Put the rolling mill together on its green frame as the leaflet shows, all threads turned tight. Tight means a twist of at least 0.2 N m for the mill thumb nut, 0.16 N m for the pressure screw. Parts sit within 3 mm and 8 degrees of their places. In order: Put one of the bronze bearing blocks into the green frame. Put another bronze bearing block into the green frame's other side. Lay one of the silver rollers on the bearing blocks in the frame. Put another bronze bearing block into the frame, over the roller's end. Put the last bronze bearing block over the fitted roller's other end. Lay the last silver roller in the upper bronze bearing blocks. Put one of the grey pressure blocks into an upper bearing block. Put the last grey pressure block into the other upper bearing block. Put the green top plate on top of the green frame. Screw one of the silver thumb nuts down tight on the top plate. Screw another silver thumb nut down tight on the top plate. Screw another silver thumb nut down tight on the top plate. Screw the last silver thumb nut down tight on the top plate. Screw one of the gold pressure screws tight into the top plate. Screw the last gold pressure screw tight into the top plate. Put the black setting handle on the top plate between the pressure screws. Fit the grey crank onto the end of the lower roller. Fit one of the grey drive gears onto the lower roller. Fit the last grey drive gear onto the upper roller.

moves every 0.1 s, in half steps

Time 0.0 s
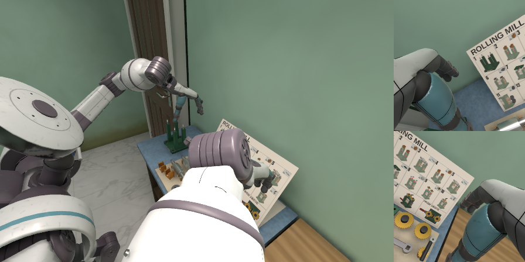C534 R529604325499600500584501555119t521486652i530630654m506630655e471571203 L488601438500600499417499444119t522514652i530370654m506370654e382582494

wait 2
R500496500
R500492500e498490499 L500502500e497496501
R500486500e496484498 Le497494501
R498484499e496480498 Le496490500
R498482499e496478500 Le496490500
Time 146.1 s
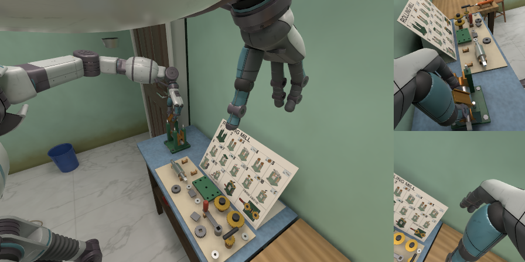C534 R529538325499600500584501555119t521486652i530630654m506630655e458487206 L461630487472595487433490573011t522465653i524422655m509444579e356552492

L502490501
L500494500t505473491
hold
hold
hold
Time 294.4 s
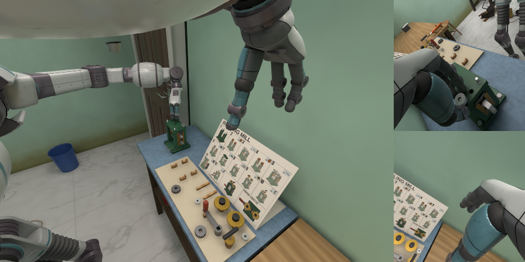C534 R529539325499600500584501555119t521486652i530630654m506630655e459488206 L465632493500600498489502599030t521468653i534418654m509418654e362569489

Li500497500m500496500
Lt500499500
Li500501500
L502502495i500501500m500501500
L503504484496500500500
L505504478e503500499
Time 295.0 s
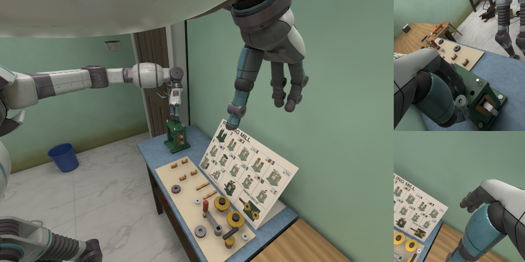C534 R529538325499600500584501555119t521486652i530630654m506630655e459488206 L465632491500600497489503599033t521470653i534417655m509417654e363569489

L508502482
L511500485498500499500
L512504488t500493499
L512502488t500490499
L510502487t500488499
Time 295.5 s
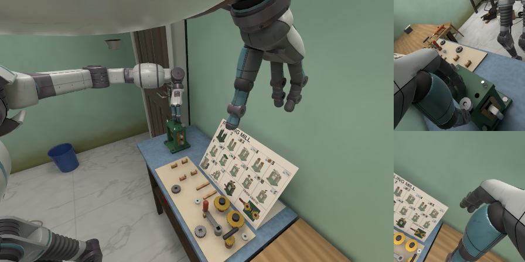C534 R529539325499600499584501555119t521486652i530630654m506630655e459488206 L468632489501600496489504599038t520475654i534417655m509417654e364569489

L507502485t501487498
L503502484t503485498
L501500483t505485498
L498500484t507485498
L494500484t509487498
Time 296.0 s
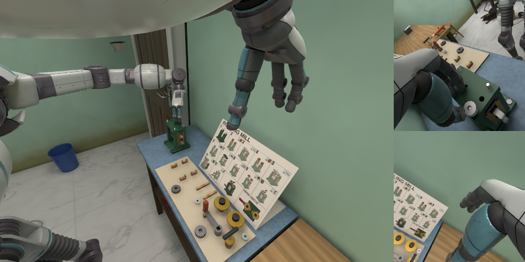C534 R529539325499600499584501555119t521486652i530630654m506630655e458488206 L469632486501600496490504599026t516463652i534417655m509417654e365570488

L491498485t510490498
L489498491t508497500
L487502494t507502501
L488504497t504506501
L487504501t503509502
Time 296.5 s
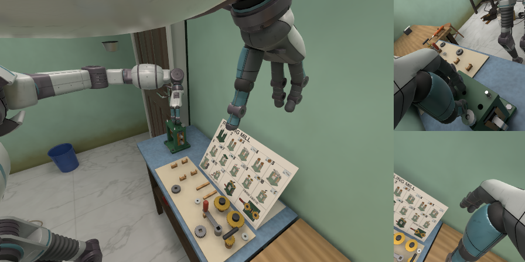C534 R529538325499600500584501555119t521486652i530630654m506630655e458488206 L467632483501600496490504599019t525456651i534417655m509417654e362570489

L486502502t502511502
L485502504t501513503
L486504507t500515503
L486504511t499516503
L489504515t498517503
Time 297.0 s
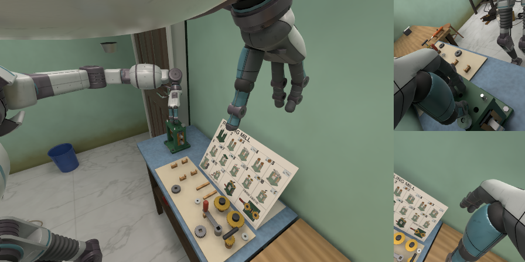C534 R529538325499600500584501555119t521486652i530630654m506630655e458488206 L464631483501600496490504599022t525458651i534417655m509417654e360570490

L490506517t498519503
L493506521t496521503
L495506522t495522503
L500508524t492523503e504494500
L505508522t489522502
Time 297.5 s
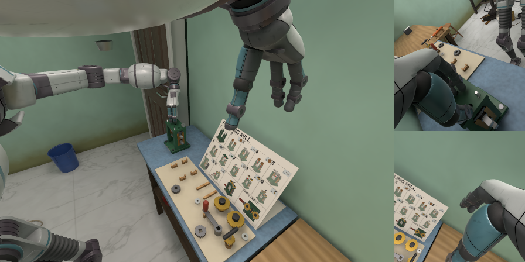C534 R528538325500600500584500555119t521486652i530630654m506630655e459488206 L462632487501600496489504599037t527474654i534417655m509417654e358569490

L510506517t488515501
L511502509t490504500
L508500506t495497500
L506498505t502487499
L507500503t505486499
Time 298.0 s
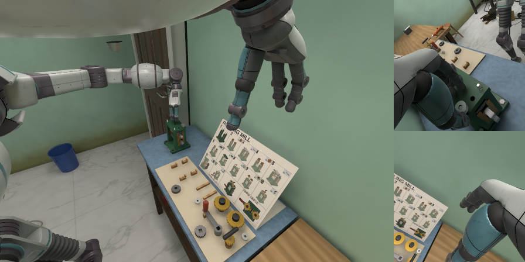C534 R529538325499600500584501555119t521486652i530630654m506630655e459488206 L465632489501600496489504599042t517479654i534417655m509417654e361569489

L512500503t506486498
L513500499t505486498
L513498495t504486498
L511498490t502486498
L510498487t502485497
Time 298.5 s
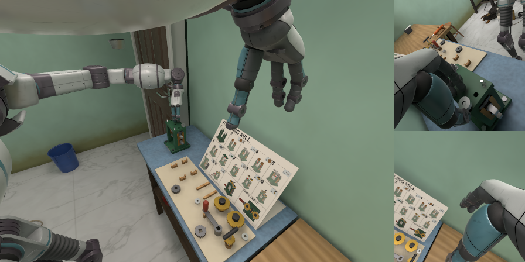C534 R529538326499600499584501555119t521486652i530630654m506630655e459488206 L467632490501600496489504599037t521474654i534417655m509417654e364569489

L507498484t502484497
L506498483t502482497
L504498482t504482497
L500498480t506482497
L496498480t509485497
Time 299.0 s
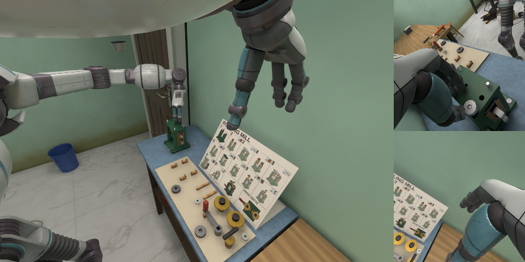C534 R529539325499600499584501555119t521486652i530630654m506630655e458488206 L469632486500600496490505599023t519460652i534417655m509417654e365570488

L491498485
L491500491t506499500
L490500493t504504501
L492502494t502508502
Lt502510503
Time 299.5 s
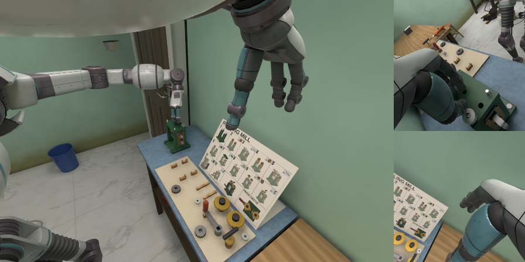C534 R529538325499600500584501555119t521486652i530630654m506630655e458488206 L468632484501600496490504599019t524456651i534417655m509417654e363570489

Lt501512503
Lt501513503
Lt500514503
Lt500515503
L492504507t499517503
L489504506t499518503
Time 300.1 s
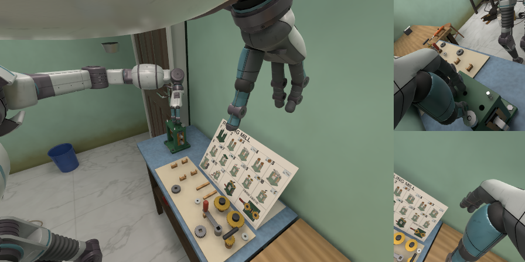C534 R529539325499600500584501555119t521486652i530630654m506630655e458488206 L468631483501600496490504599023t523460652i534417655m509417654e363570489

L486506507t499519503
L484506511t501520503
L484506512t502521502
L482506516t504522502e487492505
L483506519t505523502
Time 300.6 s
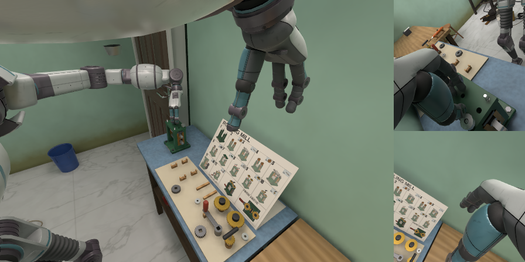C534 R529539324499600500584501555119t521486652i530630654m506630655e458488206 L466631482501600496490505599024t518461652i534417655m509417654e360570490

L483506523t506525503
L487506525t506527503
L490508528t504529504
L496510529t499530503
L505506524t494524502
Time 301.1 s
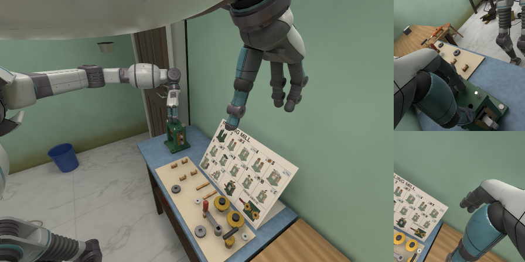C534 R528538325500600500583501555119t521486652i530630654m506630655e459488206 L462632487501600496489504599046t527482655i534417655m509417654e358569490

L508504512t494499500
L506498507t496483499
L506496505t497480498
L506498505t499485498
L509500504t499487498
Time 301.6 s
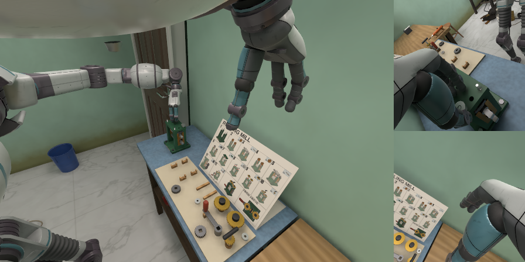C534 R529538325500600500584501555119t521486652i530630654m506630655e459488206 L464632489500600495489505599040t523477654i534417655m509417654e361569490

L513500501t498486498
L517498497t498487498
L517498492t497487498
L515496487t497486498
L513498486t497485497
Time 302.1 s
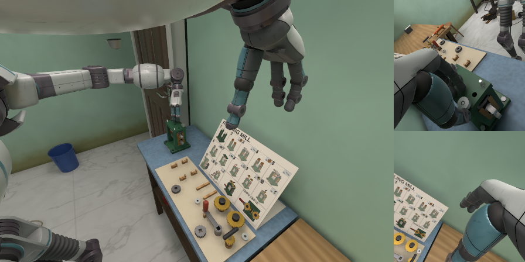C534 R529538326500600499584501555119t521486652i530630654m506630655e459488206 L467632490501600496489504599037t520474654i534417655m509417654e364569489

L509498484t500483497
L507498484t503483497
L504498482t506485497
L499498482t508488498
L496500485t508492499
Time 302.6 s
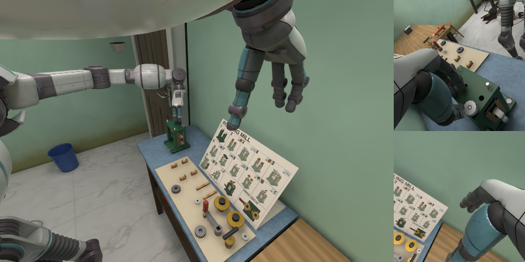C534 R529539325499600500584501555119t521486652i530630654m506630655e458488206 L469632487501600496490504599022t517459651i534417655m509417654e365570488

L494500489t508498500
L491502491t507502501
L490502493t506506501
L489502495t505508502
L486502496t504511503
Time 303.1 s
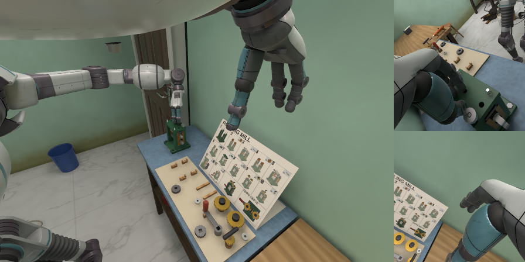C534 R529539325499600500584501555119t521486652i530630654m506630655e459488206 L468632484501600496490504599019t522456651i534417655m509417654e363570489

L485502500t504512503
L484504502t503513503
L484504506t503514503
L483504510t503516503
L485506513t502517503e489492504
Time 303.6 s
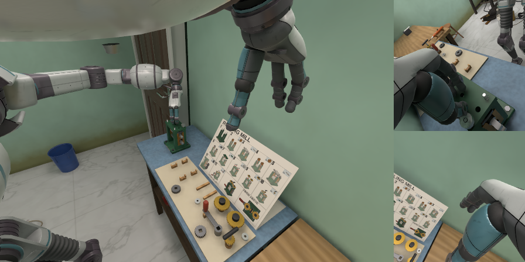C534 R529539325499600500584501555119t521486652i530630654m506630655e459488206 L465631483501600496490504599022t524459652i534417655m509417654e360570490

L486506516t501519503
L490508517t499520503
L493508521t497521503
L497506521t494522502
L502506521t491520502
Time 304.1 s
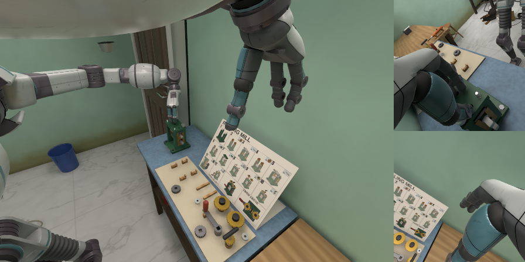C534 R528538325500600500584501555119t521486652i530630654m506630655e459488206 L462632486501600496489504599035t529472654i534417655m509417654e358569490

L507504514t490511500
L508502510t491502500
L507498508t497491499
L506498507t500487499
L506500505t502486499
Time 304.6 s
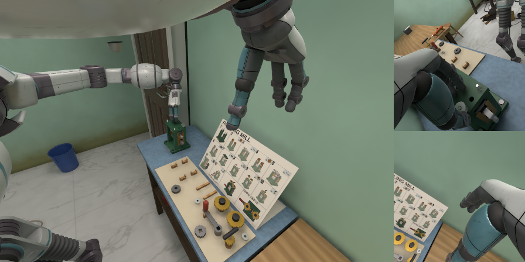C534 R529538325499600500584501555119t521486652i530630654m506630655e459488206 L464632489500600495489505599042t519479654i534417655m509417654e361569490

L510500502t502486498
L509500500t502486498
Lt501486497
Lt500486497
Lt499485497
Lt499485497
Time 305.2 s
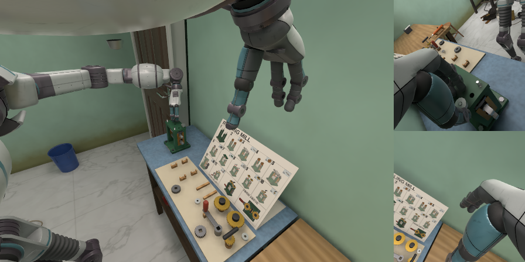C534 R529538326499600499584501555119t521486652i530630654m506630655e459488206 L465633490500600496489504599036t523472654i534417655m509417654e362569489

L503496499502502501500t498484497
L502494514506502501500t498483497
L502492521506478501500t498483497
L501494513506432501500e427490516
L498498504502396501500t499492498e385488521
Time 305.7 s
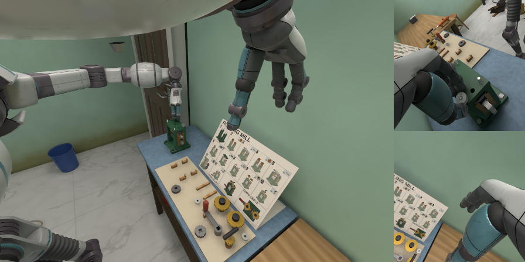C534 R529539325499600500584501555119t521486652i530630654m506630655e458488206 L466632494499600499471500596023t521460652i534417655m509417654e357568490

L495496498501390498500t500496499
L494498495499396497500t501498499
L496498494500410496500t502500500e405480506
L499498493500420496500t503502500
L501498494500428496500t503503501
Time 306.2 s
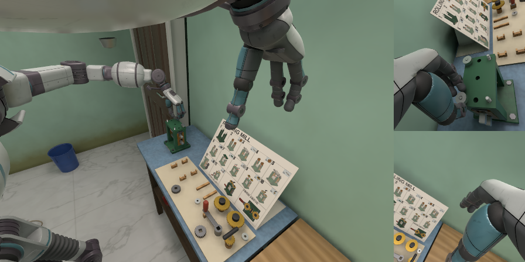C534 R529538325500600500584501555119t521486652i530630654m506630655e458487206 L465632494499600500409499542023t520460652i534417655m509417654e334563493

L500500496499430497500t503504501
L499502497501432498500t502503501
L499500497501434498500t502503500
L500500496501434498500t500503500
L497498497501432498500t499503500
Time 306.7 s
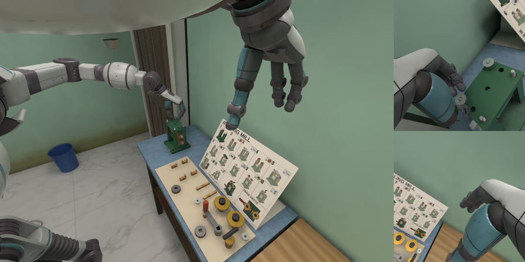C534 R529538325499600500584501555119t521486652i530630654m506630655e458487206 L464632493499600498401499486029t523465653i534417655m509417654e327561493

L499500497503428499500
L501498498503426499500
L503500497503422499500
L503500499502410501500e556514501
L502500496502398501500
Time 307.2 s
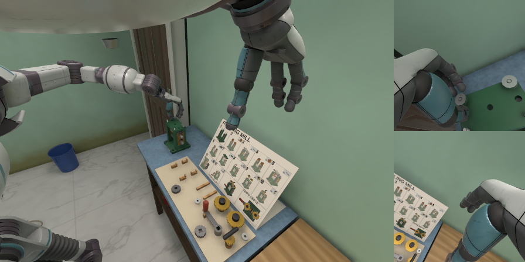C534 R529538325500600499584501555119t521486652i530630654m506630655e458487206 L464632493500600498431499428030t522467653i534417655m509417654e332564493

L503498497504386502500e605518495
L503500497503378503500
L505500498503404503500e605518486
L502506496503448503500
L498506499
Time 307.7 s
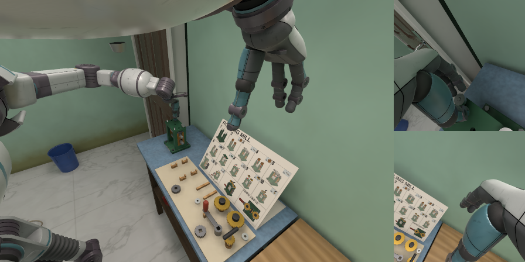C534 R529539325499600499584501555119t521486652i530630654m506630655e459487206 L465632492501600498505498400030t522467653i534417655m509417654e354568491

hold
hold
hold
hold
hold
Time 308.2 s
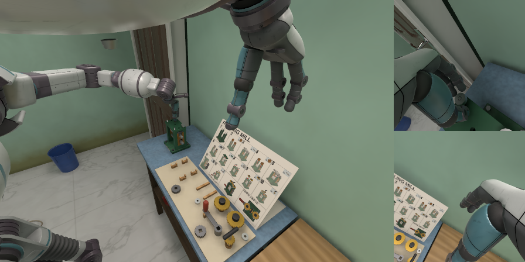C534 R529538325500600500584501555119t521486652i530630654m506630655e458488206 L464633493500600499506499400030t522467653i534417655m509417654e354569491

hold
L500500500t500497500i500504500m500503500
L500502500t500496500i500505500m500505500
L500502500i500505500
L500502500500506500500t500497500i500505500m500505500
